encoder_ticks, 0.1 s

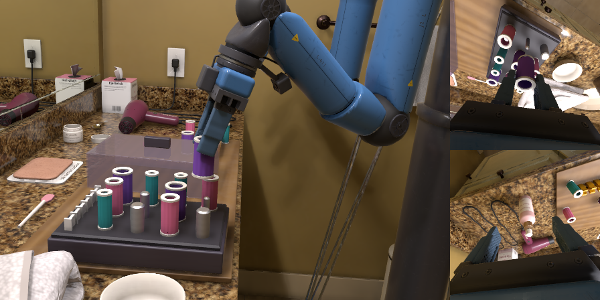R joints 49 -3 133 17 -112 -34, 355 -440 196, 39 -4 -92, 10 99 0, 94. L joints 26 -1 133 4 -112 -9, 414 360 199, 32 8 -94, -26 97 0, 35. Torso joints 795. Base. Camera 356 1045 399, 4 -96 -29, -100 -6 6
2604,2014,3558,2238,779,1656,94,2340,2032,3559,2094,770,1950,35,795,0,0,2048

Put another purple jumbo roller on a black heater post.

2605,2014,3558,2238,779,1656,94,2409,2042,3514,2103,796,1918,28,795,0,0,2048
